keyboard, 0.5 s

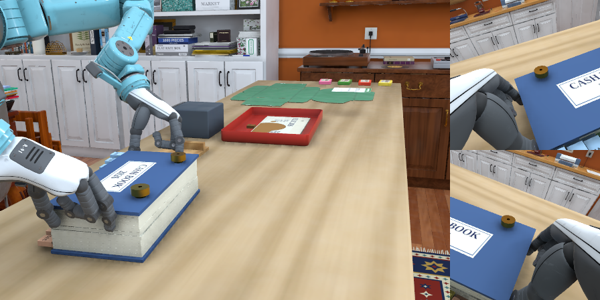R -192 251 575, 11 89 44, 96 1 -26, 42, tips 8 9 124, 12 87 125, 6 44 74. L -133 250 832, -9 89 -44, -98 -1 18, 41, tips 7 -9 124, 12 -87 125, 6 -44 73. Base. Camera 309, -1 27 96, 100 2 0

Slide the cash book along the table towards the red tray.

R> a1 r15 x1 thumb -3 1 0 index -2 1 -1 middle 0 0 -1 L> r14
